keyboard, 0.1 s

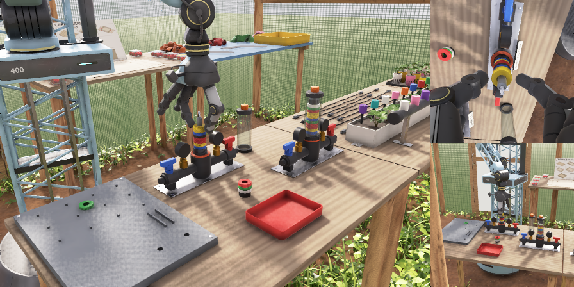R -48 317 937, -1 100 0, -72 0 69, 44, tips 0 -35 176, 30 125 157, 0 33 178, -30 123 159. Camera 459, -1 37 93, 100 2 0

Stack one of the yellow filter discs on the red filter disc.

> x8 thumb 0 4 0 middle 0 -4 0
